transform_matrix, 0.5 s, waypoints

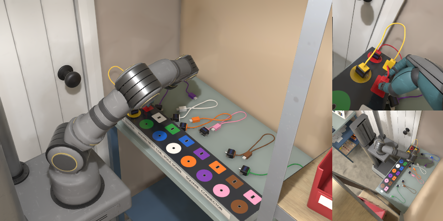R 402 137 919, -29 4 -96, 4 100 3, 0, tips 13 31 104, 14 49 105, 6 38 53. Base. Camera -252 -778 1838, 48 59 -65, 78 -62 1
matrix: -0.957 0.044 -0.286 0.402 0.035 0.999 0.037 0.137 0.288 0.026 -0.957 0.919; gripper: 0.000; thumb: 0.013 0.031 0.104; index: 0.014 0.049 0.105; middle: 0.006 0.038 0.053
base: 0.000 0.000 0.000

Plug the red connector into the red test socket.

matrix: -0.957 0.062 -0.285 0.403 0.052 0.998 0.042 0.136 0.287 0.026 -0.958 0.911; thumb: 0.015 0.050 0.096; index: 0.017 0.028 0.095
